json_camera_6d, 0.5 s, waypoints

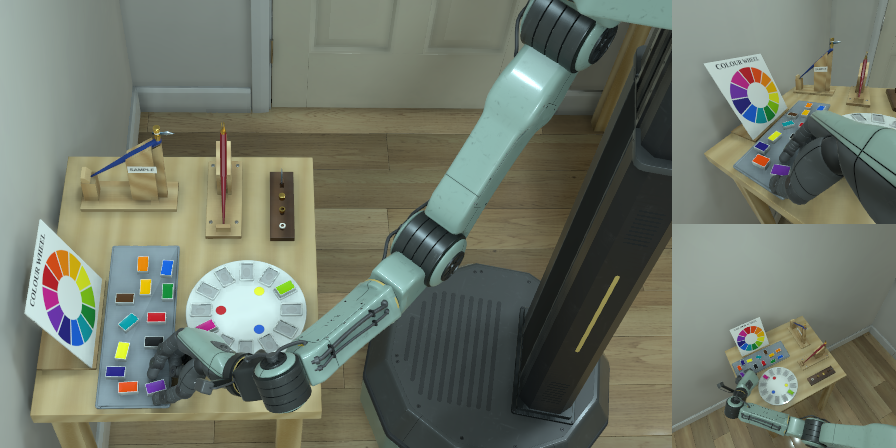R -282 254 1567, -68 56 46, -28 -79 54, 12, tips 20 34 149, 21 79 151, 8 52 90, -13 48 79. Camera 1460, 6 -58 -81
{"arm": {"position": [-0.282, 0.254, 1.567], "rotation": [-0.672, -0.241, -0.701, -0.283, -0.791, 0.543], "gripper": 0.012, "thumb": [0.020, 0.034, 0.149], "index": [0.021, 0.079, 0.151], "middle": [0.008, 0.052, 0.090], "ring": [-0.013, 0.048, 0.079]}}

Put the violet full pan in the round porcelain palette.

{"arm": {"position": [-0.282, 0.255, 1.568], "rotation": [-0.673, -0.239, -0.700, -0.283, -0.792, 0.542], "gripper": 0.000, "thumb": [0.020, 0.043, 0.149], "index": [0.022, 0.066, 0.151], "middle": [0.008, 0.052, 0.089], "ring": [-0.013, 0.048, 0.079]}}
